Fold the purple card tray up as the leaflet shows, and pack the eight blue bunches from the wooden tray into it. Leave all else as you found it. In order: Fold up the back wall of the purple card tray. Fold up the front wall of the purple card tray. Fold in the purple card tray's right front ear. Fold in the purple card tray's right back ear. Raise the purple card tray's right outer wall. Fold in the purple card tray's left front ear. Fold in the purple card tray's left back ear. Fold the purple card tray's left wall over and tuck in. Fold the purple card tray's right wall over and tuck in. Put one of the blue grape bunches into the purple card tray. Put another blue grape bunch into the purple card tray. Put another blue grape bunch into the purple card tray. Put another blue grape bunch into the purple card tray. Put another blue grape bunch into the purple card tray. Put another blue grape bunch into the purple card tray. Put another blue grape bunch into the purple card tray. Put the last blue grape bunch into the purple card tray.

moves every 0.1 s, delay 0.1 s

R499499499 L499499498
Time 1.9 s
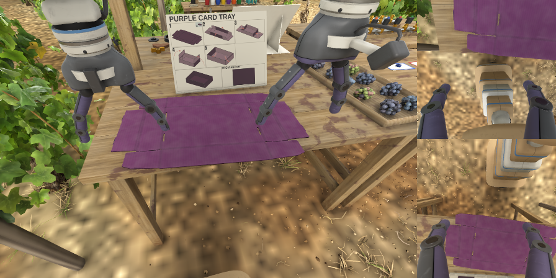C545 R541549314500600500402500479126t500426646i500574647e585479280 L460559314500600500598500521126t500575646i500426647e432486263 E487545

E490498
E466492
E437486
R500498498 E421483
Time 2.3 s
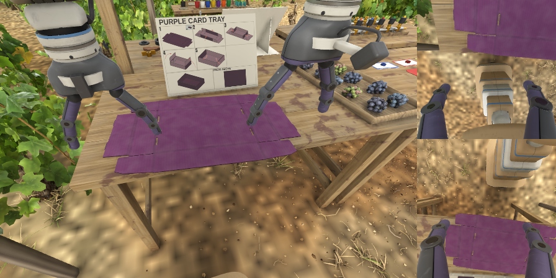C543 R531549318500600500405500468126t500426646i500574647e579480289 L450559309500600500595500532126t500575646i500426647e428487255 E481543

E426484
E452489
hold
hold
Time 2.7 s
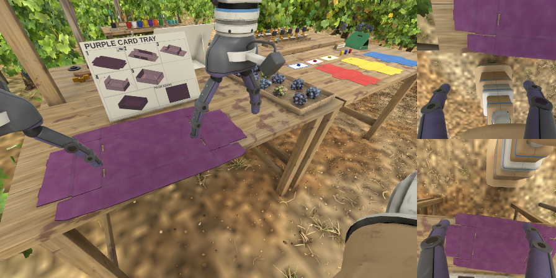C540 R507551323500600500416500445126t500426646i500574647e561481306 L432561293500600500584500555126t500575646i500426647e424488236 E466540

hold
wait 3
E503502
E521513
E551530
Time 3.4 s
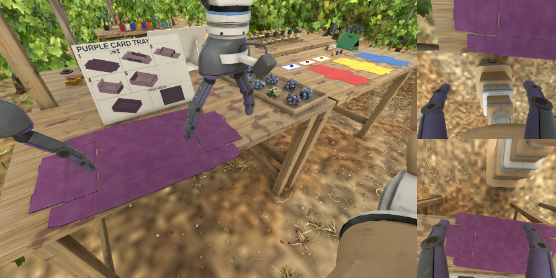C540 R507550323500600500416500445126t500426646i500574647e561481307 L432561293500600500584500555126t500575646i500426647e424488236 E466540

E584549
E604561
E605562
E588551
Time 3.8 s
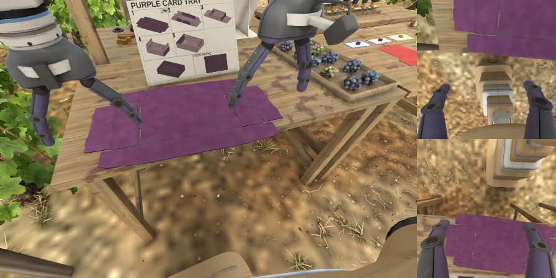C550 R533547319500600500404500471126t500426646i500574647e581477288 L453557311500600500596500529126t500575646i500426647e429485259 E482550

E554531
hold
hold
hold
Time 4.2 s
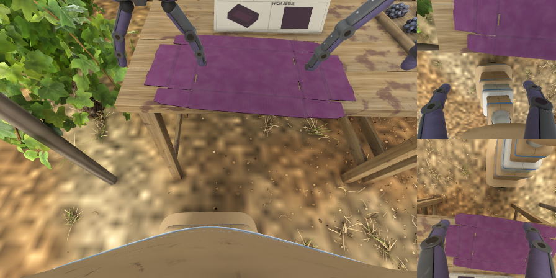C560 R559544307500600500400500501126t500426646i500574647e594474263 L479554324500600500600500499126t500575646i500426647e441481281 E500560

hold
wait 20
L499498499
R499495499e500500506 L499495499e502497500
R499489498e502497510 L499490498e502491499
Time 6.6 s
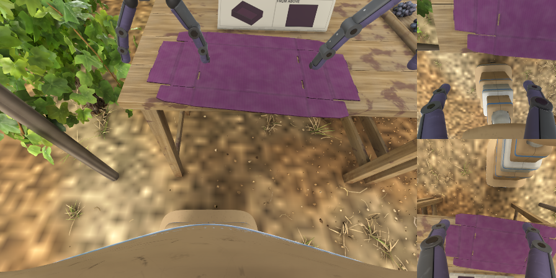C560 R559544307500600500400500501126t500426646i500574647e594474263 L480553324500600500600500499126t500575646i500426647e441481281 E500560

R499484498e502491509 L499484498e502485499
R499478499e499484506 L499478498e503480498
R499474499e496479502 L499474498e504478496
R499472498e495477499 L499472499e505478495
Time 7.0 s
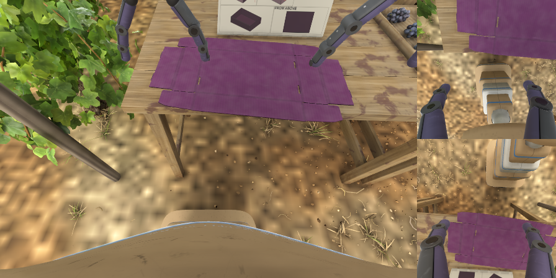C560 R559543308500600500400500501126t500426646i500574647e595476266 L480553325500600500600500499126t500575646i500426647e442480280 E500560

R499475498e496478500 L499475499e504479497
R499478499e497479501 L499477499e502480499
R499478500e498479501 L499478499e502480500
R499478499e498479501 L499479499e502480500
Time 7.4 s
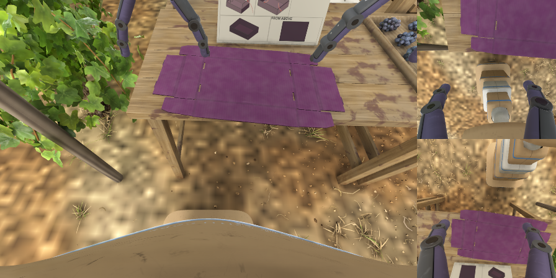C560 R559542309500600500400500501126t500426646i500574647e594477267 L480552326500600500600500499126t500575646i500426647e443481280 E500560

R499477498e498479500 L499477498e502479499
R499476498e497478501 L499476498e502479498
R498477499e498479501 L499478499e502480499
R498478499e498480501 L499479499e502480500
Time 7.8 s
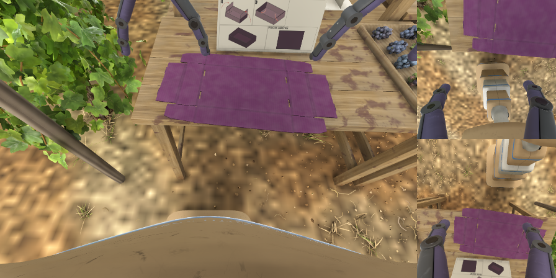C560 R559542310500600500400500501126t500426646i500574647e594476267 L480552327500600500600500499126t500575646i500426647e443481280 E500560

R499478499e498479501 L499478499e502480500
R499479499e499480502 L499479498e501480500
R499478499e498479502 L499478498e501479500
R499478498e499479502 L498479499e501479500
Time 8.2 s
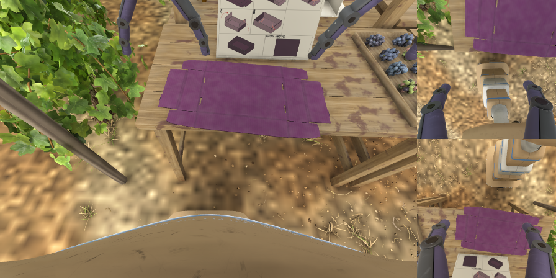C560 R559542311500600500400500501126t500426646i500574647e593477268 L480552328500600500600500499126t500575646i500426647e444481280 E500560

R499481498e500480503 L498481499e500480501
R499487499e501485504 L499487499e500484502
R499493499 L499493499
hold
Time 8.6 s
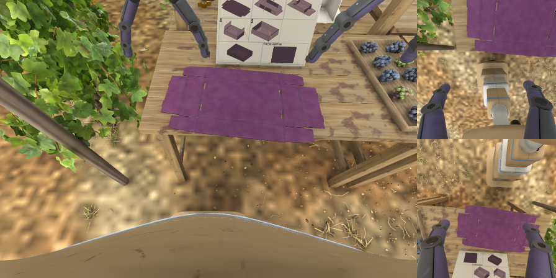C560 R559544311500600500400500501126t500426646i500574647e594477269 L480554329500600500600500499126t500575646i500426647e443481281 E500560

hold
hold
L499498498
hold
B502498500
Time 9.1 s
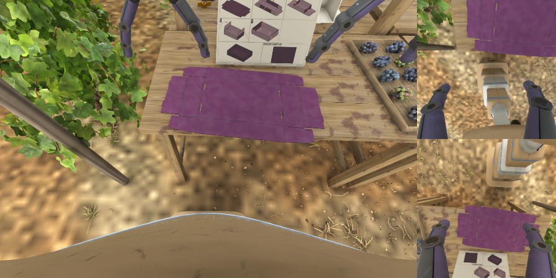C560 R559544311500600500400500501126t500426646i500574647e594476269 L480554329500600500600500499126t500575646i500426647e443480281 E500560

B508494499
B516489498
B523483497
B529479497
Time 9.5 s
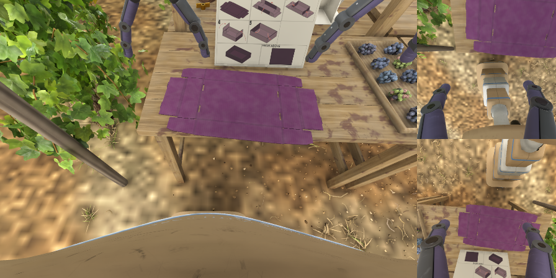C560 R559544312500600500400500501126t500426646i500574647e595476270 L480554329500600500600500499126t500575646i500426647e444480282 E500560

B534475497
B538472496
B540470495
B541469495
